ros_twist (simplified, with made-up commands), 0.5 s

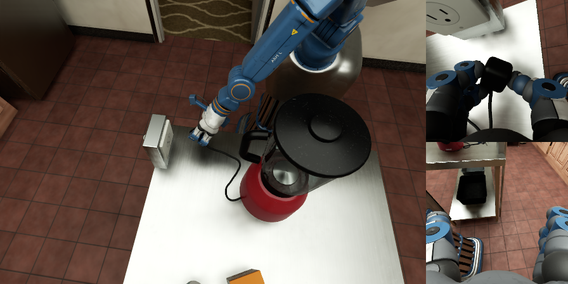R 444 -67 193, 0 89 -45, 100 -2 -4, 115, tips 0 -72 116, 15 70 117, -15 70 117. L 352 559 94, 43 28 -86, 3 -95 -30, 23, tips 0 23 114, 17 -23 117, -16 -23 115. Camera 232 902 725, 10 -45 -89, -97 -26 2

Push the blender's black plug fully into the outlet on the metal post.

right_twist: {linear: {x: 0.000, y: 0.000, z: 0.000}, angular: {x: 0.00, y: 0.00, z: 0.00}}
right_gripper: {position: 0.115}
right_thumb: {thumb_x: 0.000, thumb_y: 0.000, thumb_z: 0.000}
right_index: {index_x: 0.000, index_y: 0.000, index_z: 0.000}
right_middle: {middle_x: 0.000, middle_y: 0.000, middle_z: 0.000}
left_twist: {linear: {x: 0.005, y: 0.039, z: 0.013}, angular: {x: -0.27, y: -0.85, z: 0.50}}
left_gripper: {position: 0.008}
left_thumb: {thumb_x: 0.000, thumb_y: 0.001, thumb_z: -0.001}
left_index: {index_x: -0.004, index_y: 0.002, index_z: 0.000}
left_middle: {middle_x: 0.000, middle_y: 0.000, middle_z: 0.000}
